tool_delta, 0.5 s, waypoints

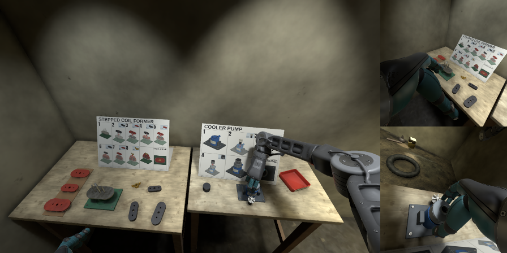R 309 713 461, 1 100 0, -54 0 -84, 69, tips 15 5 124, 24 89 125, 6 89 125, -10 40 66. L -215 469 127, 30 78 55, 86 4 -51, 96, tips 15 12 123, 21 -106 124, 4 -106 125, -13 -107 122. Base. Camera 799, 0 62 79, 100 0 0

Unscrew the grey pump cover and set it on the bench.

R501499500499500617501t500500500i500500500m500502500r500500500 L500500500 B500500500
